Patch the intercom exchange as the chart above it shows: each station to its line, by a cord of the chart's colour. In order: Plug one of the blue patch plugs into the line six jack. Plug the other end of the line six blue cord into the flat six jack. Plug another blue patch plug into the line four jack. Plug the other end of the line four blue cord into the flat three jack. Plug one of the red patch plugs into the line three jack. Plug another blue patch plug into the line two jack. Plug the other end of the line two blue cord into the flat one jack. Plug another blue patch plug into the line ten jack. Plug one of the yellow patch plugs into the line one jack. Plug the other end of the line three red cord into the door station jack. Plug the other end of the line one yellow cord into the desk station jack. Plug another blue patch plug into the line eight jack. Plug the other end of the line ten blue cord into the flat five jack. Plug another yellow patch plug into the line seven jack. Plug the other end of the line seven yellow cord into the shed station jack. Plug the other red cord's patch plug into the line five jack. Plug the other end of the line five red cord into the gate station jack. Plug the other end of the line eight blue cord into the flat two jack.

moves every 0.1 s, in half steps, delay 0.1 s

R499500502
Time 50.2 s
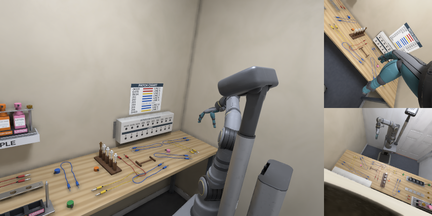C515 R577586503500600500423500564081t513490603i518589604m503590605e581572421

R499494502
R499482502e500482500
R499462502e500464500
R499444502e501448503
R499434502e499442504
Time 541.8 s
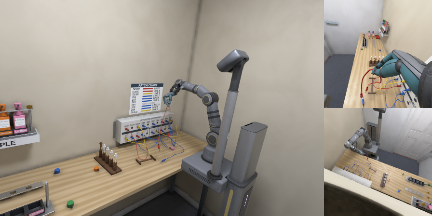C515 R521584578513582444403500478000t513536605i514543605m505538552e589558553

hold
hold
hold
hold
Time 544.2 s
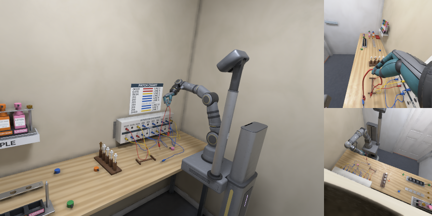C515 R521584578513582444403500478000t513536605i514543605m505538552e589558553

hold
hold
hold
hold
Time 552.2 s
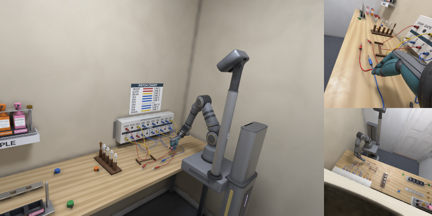C515 R544674580506590458401500486000t513536605i514543605m505538554e583567567

R512544511
hold
hold
hold
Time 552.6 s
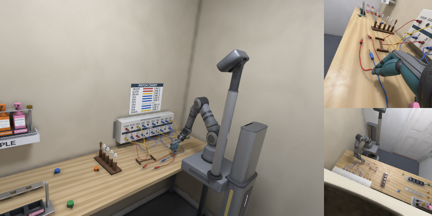C515 R546681582506590458401500486000t513536605i514543605m505538554e580572572

hold
hold
hold
hold
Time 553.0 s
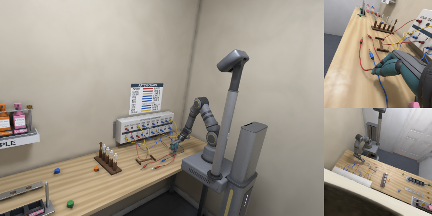C515 R546681582506591458401500486000t513536605i514543605m505538554e580572572

Rt500504498i500496498m500499502
Rt500493499i499507500m500499506
Rt500486499i499515500m500499507
Rt500485499i499516499m500500506
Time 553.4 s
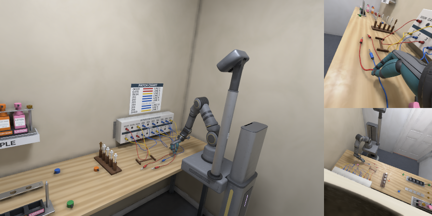C515 R546681582506591458401500486000t513532605i514546606m505536558e580572572

hold
Rt500495500i499505500
Rt500499500m500500501
hold
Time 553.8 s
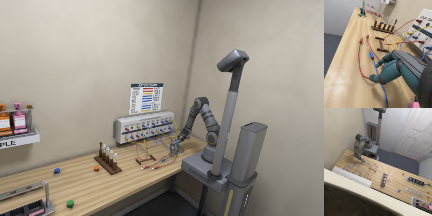C515 R546681582506591458401500486016t513519604i513559605m505537562e580572572

Ri500499500
hold
hold
hold
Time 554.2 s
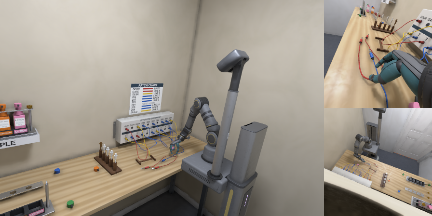C515 R546681582506591458401500486015t513520604i513559605m505536562e580572572

R500480500
R497456503500500503500
R489424512497504511500
R475402523495510523500
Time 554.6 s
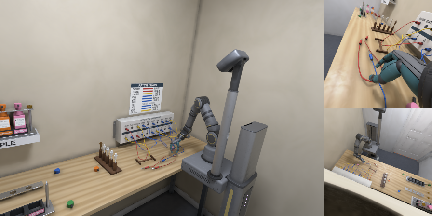C515 R546678582505591458401499486015t513520604i513559605m505536562e581570571

R454390542491516541500
R433386558488520555500
R416390572497524561500
R405396578509528556500
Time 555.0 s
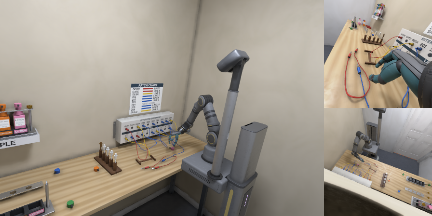C515 R538661588483588455402478495015t513520604i513559605m505536562e586566567

R402404575525532543500
R408414570536534529500
R418426559536530518500
R430440549534524511500
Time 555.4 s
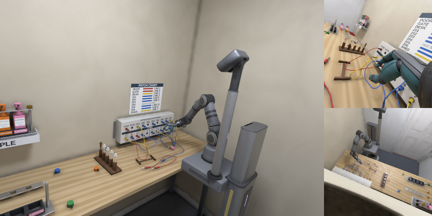C515 R522647600458586470410457505015t513520604i513559605m505536562e588564566

R447454538526518508500
R461466526518512504500
R478480517
hold
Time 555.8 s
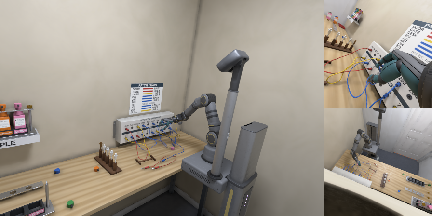C515 R514640606452587486412453508015t513520604i513559605m505536562e588562562

hold
R499498501501500501500
hold
hold
hold
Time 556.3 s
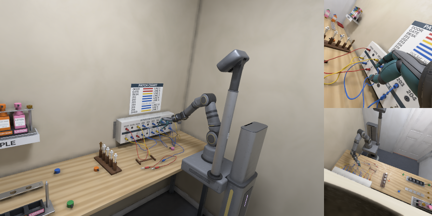C515 R513639607452587488412453507015t513520604i513559605m505536562e588562561

hold
hold
hold
R501502501
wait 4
B501496500
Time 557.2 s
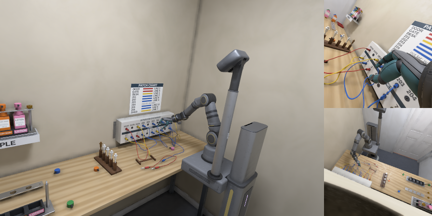C515 R513639607452587488412452507015t513520604i513559605m505536562e588562561

B504484500
B507468501
B509458501
B509459501
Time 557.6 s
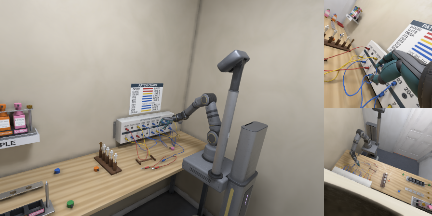C515 R516639612452587488412453507015t513520604i513559605m505536562e592562567

B507469501
B503485501
hold
hold
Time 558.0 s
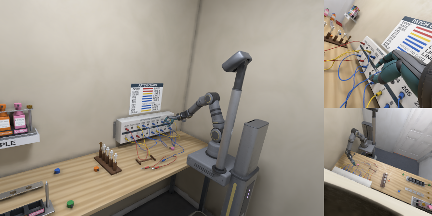C515 R524639624452587488412452507015t513520604i513559605m505536562e599562578

hold
hold
hold
hold
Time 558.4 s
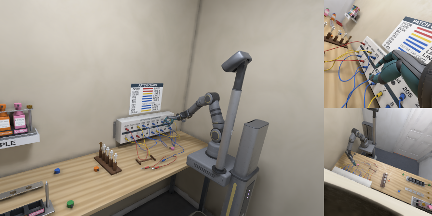C515 R524639623452587488412452507015t513520604i513559605m505536562e599562577

R490502485497502500500
R478506465493508502500
R460512435486516503500
R445516410477524503500
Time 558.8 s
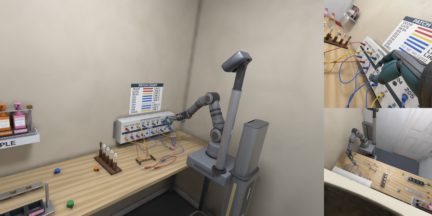C515 R522640620451586487413452510015t513520604i513559605m505536562e599561577

R433522388470536502500
R430528371465544499500
R436536359459550493500
R447546354452554489500
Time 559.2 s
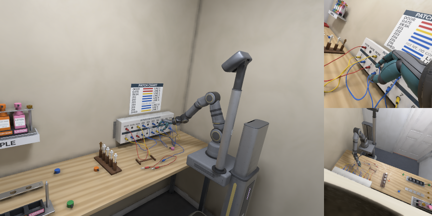C515 R511643603447583484417454533015t513520604i513559605m505536562e598559571

R464556353446554487500
R480564355442554485500
R495574356443554487500
R508580357449554487500
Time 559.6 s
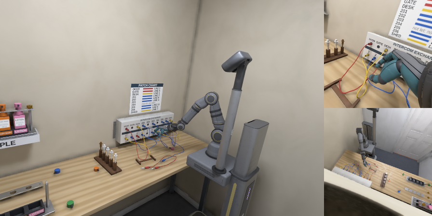C515 R505651580447581475429473565015t513520604i513559605m505536562e595559563

R518586358459550488500
R522588363469546486500
R518590375480538486500
R511590391488532486500
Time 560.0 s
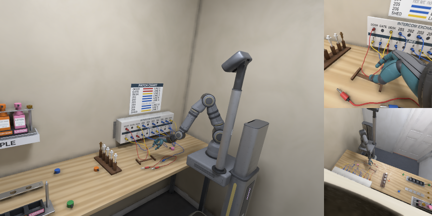C515 R506664557445578472447494585015t513520604i513559605m505536562e586561556

R500584414494522489500
R492576436497516492500
R488562461
R487548479
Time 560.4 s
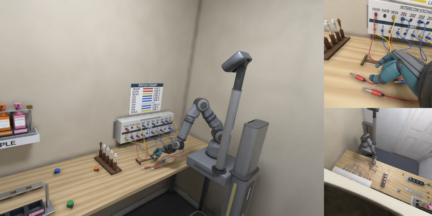C515 R506677544446581475458500591015t513520604i513559605m505536562e575569549

R491530492
hold
hold
hold
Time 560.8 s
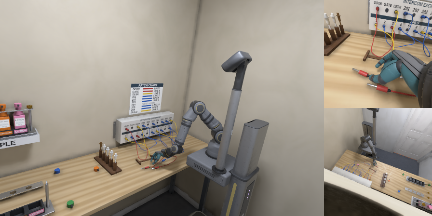C515 R505682542447581476459500591015t513520604i513559605m505536562e569574548

hold
hold
R500498503
R500496503
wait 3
R489508497
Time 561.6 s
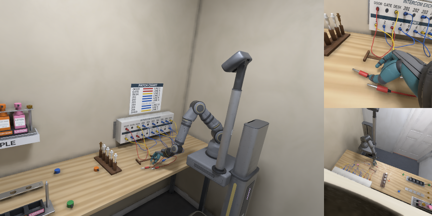C515 R504682542446581476459500591015t513520604i513559605m505536562e570574548

R477518492
R466532486
R463540484
R467540485e469542483
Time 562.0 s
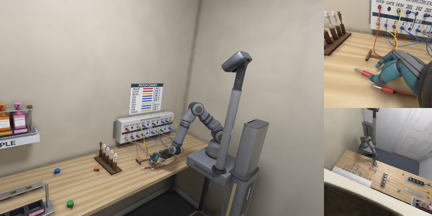C515 R501685540446581476459500591015t513520604i513559605m505536562e567577547

R474536489
R483528495
R491522497
hold
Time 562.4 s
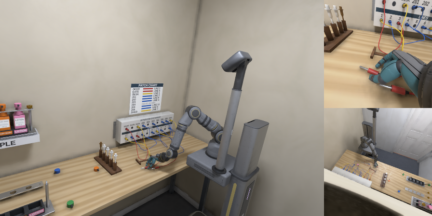C515 R497690538446581476459500591015t513520604i513559605m505536562e563583545

hold
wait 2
Rt500504500i500496500
hold
Ri500496500
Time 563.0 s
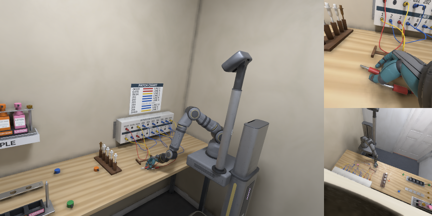C515 R497692538446581476459500591014t513520604i513558605m505536562e562584545

Rt499504500i500495500
Ri500495500
Rt499504500i500495500
Rt499504500i500495500
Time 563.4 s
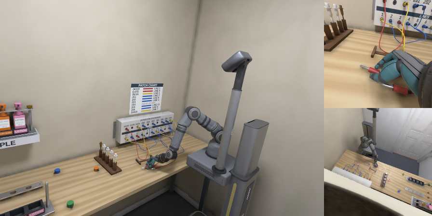C515 R497691538446581476459500591008t513525604i513553606m505536562e562584545

Rt499504500i500494500
Rt499500500i500496500
Rt500506498i501493497m500500499
Rt501513496i502487495m500500497
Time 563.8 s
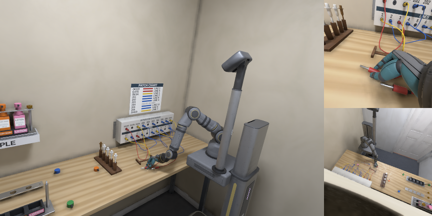C515 R497691538446581476459500591004t513526605i513550606m505537562e562584545

Rt501517494i503484493
Ri503485494m500500497
Rt501517494m500500497
hold
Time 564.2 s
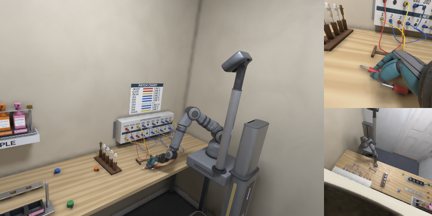C515 R497692538446581476459500591003t513527604i514548605m505537559e562584545

Ri501484493m500500497
hold
hold
Rm500500498
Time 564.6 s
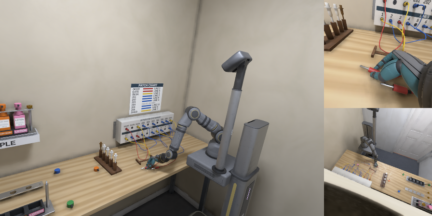C515 R497692538446581476459500591002t513527604i513548605m505537556e562584545

R500490503
R500470503
R500440503500502500500t501515495i502487495m500501498
R500408500497508500500t501510497i501492497
R500380500497516500500t501508498i501493498
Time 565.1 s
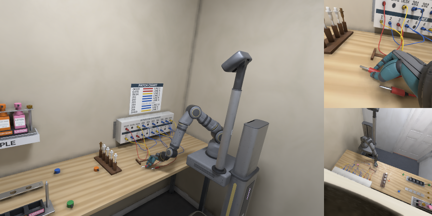C515 R497687539446581476459500591003t513528604i513548605m505538553e564581545

R501358499494526500500
R503344500492532500500i501491497
R503338500492538500500t502510497i502489496
R504338513490540499500t502512496i502488495
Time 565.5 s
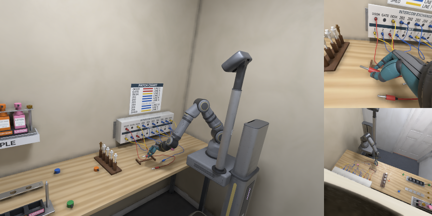C515 R496665539443580481472503596004t513527604i513549606m505538553e575569546

R508342532490544499500t501514495i502487495
R511362563487548499500t501515495i502486495
R517390597487550499500t502517494i503484494
R520424628487552499500t502516494
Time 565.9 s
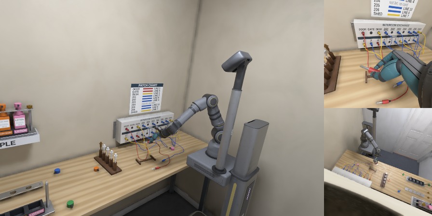C515 R497642544440579491495508600003t513528604i513549606m505538553e587561548

R520454648487552499500
R522480658489552500500t501511497i501488496
R522498661489552500500t501506498i500492497
R522514661489552500500
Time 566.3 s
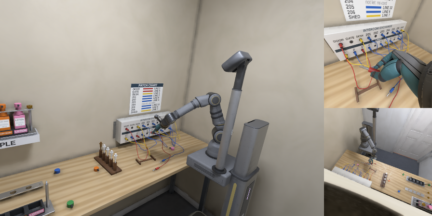C515 R500634566439579502522515596003t513528604i514549606m505538553e593558551

R521530660489552500500t501507498
R520554651489550500500
R519576641489548500500
R514598629490544502500
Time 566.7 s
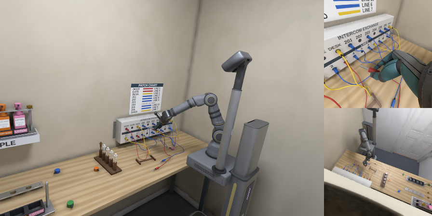C515 R503639591441580513547521586004t513527604i513549605m505538553e590560556

R509612617492540500500
R497614609492536500500t501509498m500500501
R484606602494530500500t502511497i502490497
R470588591494524500500t502513496i502489496
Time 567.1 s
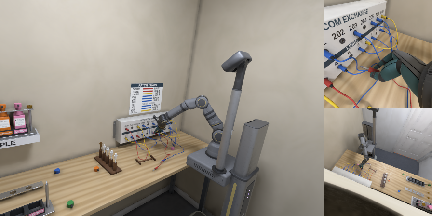C515 R504656609445581521565525572004t513527604i513549605m505538553e579567564

R461566580t501514495i502487495m500500499
R461544563499508501500t501515495i502485494
R467528549t502516494i503484493
R476516533
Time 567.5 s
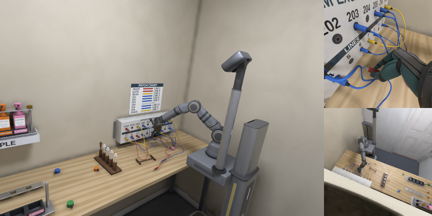C515 R499667621447581525571526566003t514528604i513549605m505538553e569579571

hold
Rt501511497i501488496
Rt500506498i499492497
Rt501507498
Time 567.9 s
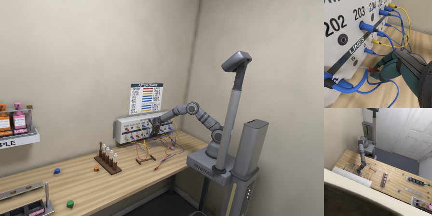C515 R496668624447581525571526566003t514528604i514549606m505538552e567583573

Rm500500501
Ri501492498
hold
hold
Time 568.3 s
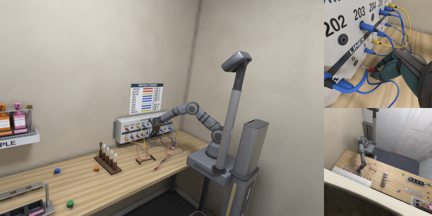C515 R496668624447581525571526566003t514527604i513549606m505538553e567583573

R501500499e497500492
hold
hold
R501498501
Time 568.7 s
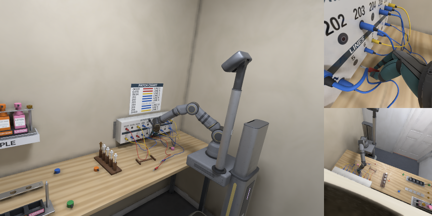C515 R496668624447581525570526566003t514527604i513549606m505538553e567583572

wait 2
R499498504504502504500
R496500507509502508500
R493500510513504513500
R492500511514504514500
